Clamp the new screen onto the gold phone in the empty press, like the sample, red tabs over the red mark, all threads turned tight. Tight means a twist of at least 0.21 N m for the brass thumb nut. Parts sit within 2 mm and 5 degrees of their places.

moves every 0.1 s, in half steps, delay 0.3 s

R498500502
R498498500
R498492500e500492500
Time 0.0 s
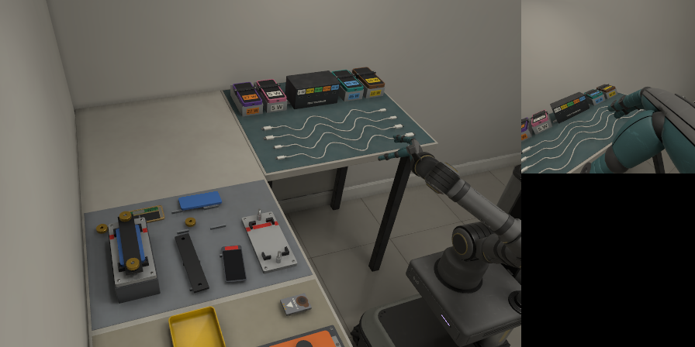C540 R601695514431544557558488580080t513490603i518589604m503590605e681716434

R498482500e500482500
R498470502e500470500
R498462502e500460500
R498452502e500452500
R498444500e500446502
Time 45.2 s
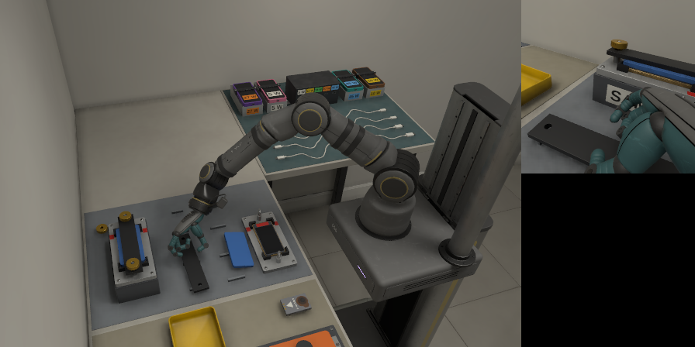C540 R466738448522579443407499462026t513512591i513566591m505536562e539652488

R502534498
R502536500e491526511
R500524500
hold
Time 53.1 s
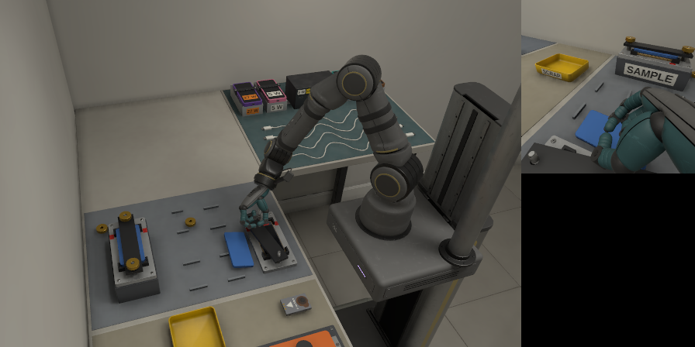C540 R507729463524577442406504466005t515526590i515552591m505536560e563629491

R502502502500498500500t499496500i499504500
R515506507500490504500t499491500i499509500
R527512511501482506500t498489501i499511499
R540516514501476508500t499492500
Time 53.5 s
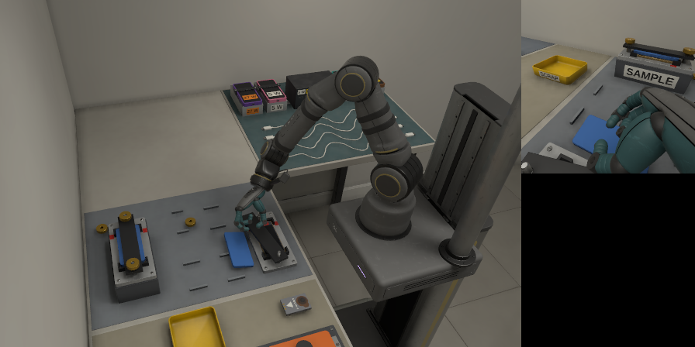C540 R507729463524577442406504466012t514521590i514557592m505536562e563629491

R540520514503476508500
R531526511503482506500
R519528508502488504500
R508520503500494502500
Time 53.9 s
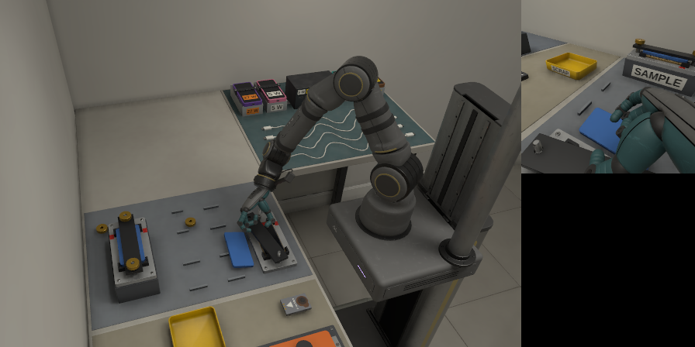C540 R512731465528579445411500455026t513512591i513567591m505536562e562630493

R502510502
hold
R500500500
hold
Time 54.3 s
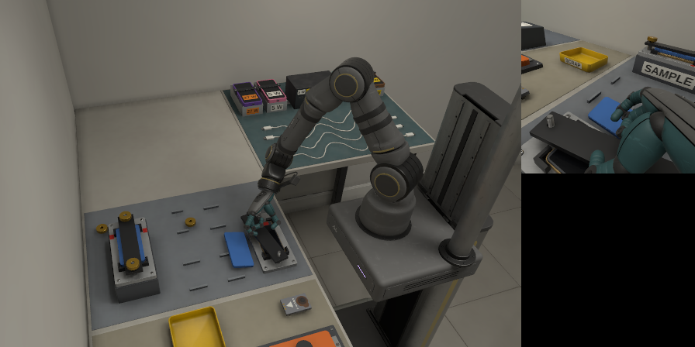C540 R515735466529580447413498451027t513512591i513567591m505536562e561632495

R500502500
R500512500
R502520500500498500500
R502526500
R500524500
hold
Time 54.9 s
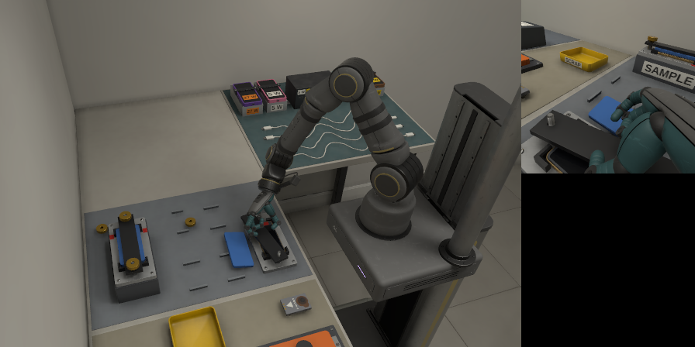C540 R515736466529580447413498451027t513512591i513567591m505536562e560633496

hold
hold
R500500500i500499500
Rt500505500i500495500
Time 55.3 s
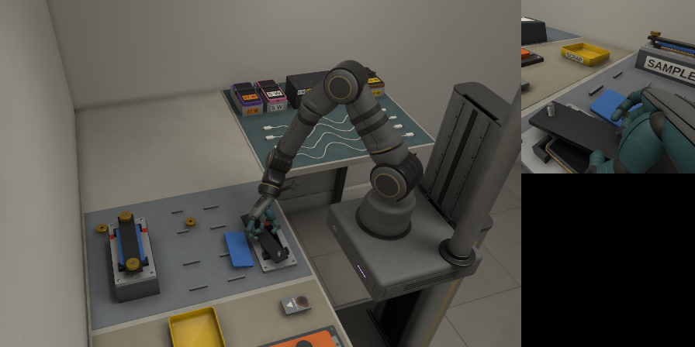C540 R515740466529580447414498450027t513512591i513567591m505536562e558635498

R500502500
Rt501504500i501495500
Rt501502500i501495500
R498500500t500501499i500496499m500500499
Rt500508498i501490497m500500498
